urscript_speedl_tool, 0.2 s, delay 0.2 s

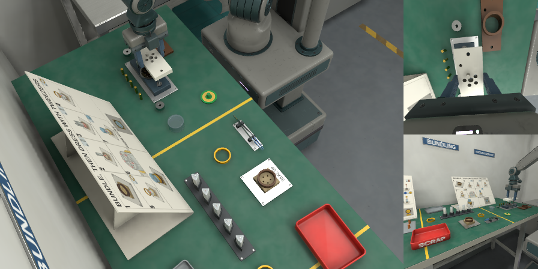R -187 893 776, -1 100 0, 83 0 55, 56. Camera 980, -4 86 50, 100 5 0

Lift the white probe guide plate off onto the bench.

speedl(in_tool([-0.078, 0.163, 0.114, 0.00, 0.00, 0.00]), a=5)
rq_move(147)
